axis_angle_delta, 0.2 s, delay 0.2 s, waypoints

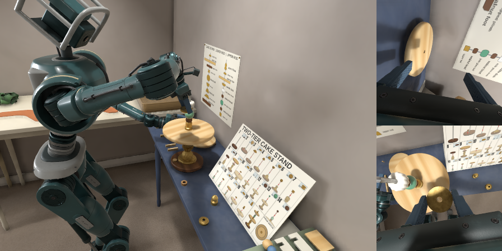R 461 -64 355, 37 7 -93, 17 -98 -1, 51. L 536 239 101, 96 -21 -19, 19 -3 98, 110. Base. Camera 230 -950 735, 24 86 -45, 97 -24 4

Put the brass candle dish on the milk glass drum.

right position: -0.1 3.7 3.4; rotation: 0.09 -0.03 1.00 3.5; gripper: 3.9
left position: 0.0 0.0 0.1
base: 0.1 0.0 0.0
